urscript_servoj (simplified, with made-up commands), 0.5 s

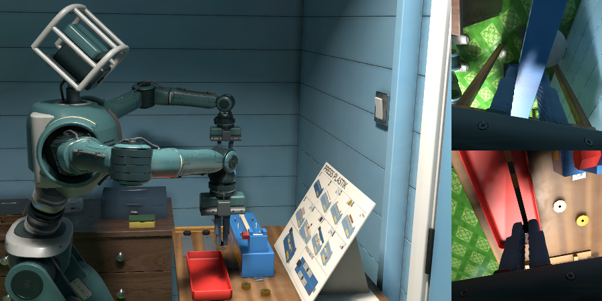R joints 106 64 -111 112 -86 82 -43, 420 -297 925, 1 -1 -100, 100 -1 1, 7. L joints 111 57 -115 77 103 -85 -73, 519 406 972, 0 -1 -100, 100 -1 0, 25. Torso joints 366. Base. Camera 230 -1763 1477, 13 97 -21, 99 -13 2
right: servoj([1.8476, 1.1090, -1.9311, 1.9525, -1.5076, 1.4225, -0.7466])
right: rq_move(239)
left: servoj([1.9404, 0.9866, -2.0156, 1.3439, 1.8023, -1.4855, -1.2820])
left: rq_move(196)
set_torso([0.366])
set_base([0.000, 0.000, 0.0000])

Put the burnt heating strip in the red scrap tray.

right: servoj([1.7365, 1.2825, -1.9956, 2.0127, -1.6530, 1.3098, -0.8231])
right: rq_move(254)
left: servoj([1.9428, 0.9869, -2.0151, 1.3454, 1.8015, -1.4876, -1.2805])
left: rq_move(255)
set_base([0.000, 0.000, -0.0003])
